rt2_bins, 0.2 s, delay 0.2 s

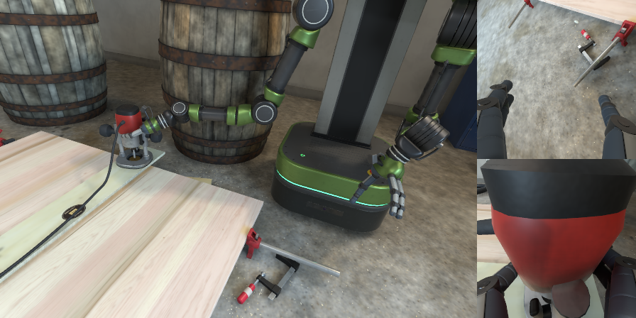R 296 -849 251, 4 -92 -39, -99 -10 12, 80, tips 0 -50 145, 12 51 147, -12 43 147. L 417 100 305, 63 -12 -76, -67 -57 -46, 126, tips 0 75 145, 12 -74 147, -12 -74 147. Camera 1089 -91 773, -81 -27 -53, -36 93 8

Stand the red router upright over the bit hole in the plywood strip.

0 128 128 126 128 128 128 83 128 122 128 128 133 128 128 133 128 128 128 128 128 128 128 0 128 128 128 128 128 128 128 128 128
